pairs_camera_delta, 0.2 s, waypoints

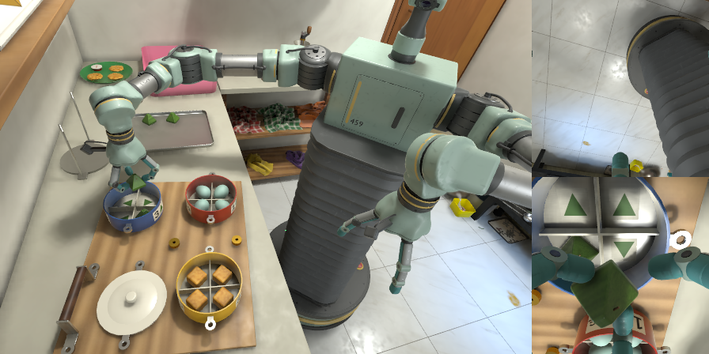R -369 11 826, -10 72 69, 37 -62 70, 44, tips 0 -30 132, 28 16 135, -23 16 133. L 235 146 600, -10 72 69, -88 -39 27, 142, tips 0 82 147, 71 -41 147, -71 -41 147. Base. Camera 732, 10 -72 -69

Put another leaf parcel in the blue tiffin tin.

R: position x=-2 y=+1 z=+0 rotation rx=+0.0 ry=+0.1 rz=-0.1 grip=-16 thumb thumb_x=+0 thumb_y=+5 thumb_z=-2 index index_x=+0 index_y=+0 index_z=+0 middle middle_x=+5 middle_y=-7 middle_z=-4 | L: position x=-1 y=+0 z=+0 rotation rx=+0.0 ry=+0.0 rz=-0.1 | base forward=-32 left=-46 turn_left=+3.9
